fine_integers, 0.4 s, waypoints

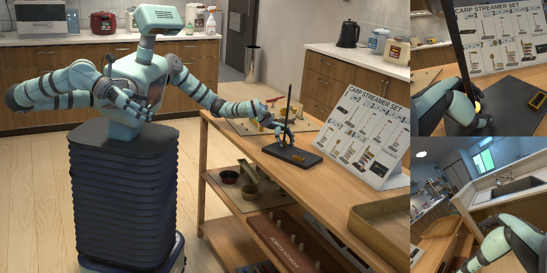R 296 -479 342, 72 57 -39, 53 -82 -21, 81, tips 13 -10 103, 18 89 104, 3 90 105. L 662 103 37, 43 -42 -80, -69 -72 1, 33, tips 12 -16 104, 20 -61 105, 6 -62 105. Base. Camera 747 -1523 732, -24 89 -39, 96 27 3
29607,-47910,34219,-22339,-4893,-13600,8060,1262,-1034,10330,1783,8897,10428,340,8962,10529,66224,10307,3714,25732,-10339,8492,3315,1241,-1569,10412,2019,-6093,10516,557,-6196,10536,0,0,0

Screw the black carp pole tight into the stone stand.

29602,-47880,34236,-22349,-4895,-13590,8060,1258,-1031,10331,1784,8896,10429,337,8961,10529,65801,10890,3762,26354,-9277,8690,3132,1242,-1685,10402,2015,-6117,10514,568,-6165,10544,-4,-9,0
